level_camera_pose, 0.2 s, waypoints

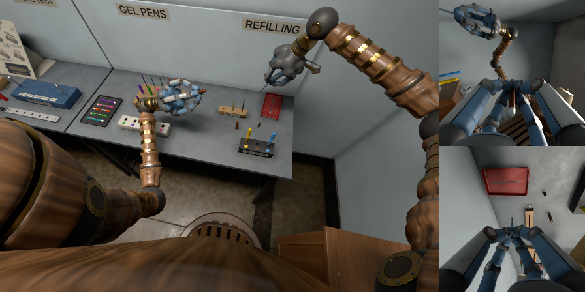R 228 542 635, -24 93 27, -89 -10 -44, 0, tips 0 -9 179, 10 0 179, 0 11 179, -9 0 179. L -85 481 489, 87 -46 -19, -21 -68 70, 6, tips 0 13 178, 13 0 178, 0 -13 179, -14 0 179. Camera 772, 0 88 48, 100 0 0
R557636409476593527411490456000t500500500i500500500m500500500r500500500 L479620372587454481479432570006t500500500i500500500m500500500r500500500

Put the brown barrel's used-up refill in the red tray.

R565644418495595531410509457000t500509495i488500493m500488493r513500493 L479620372587454481479432570000t499493496i489501494m500510495r511500494
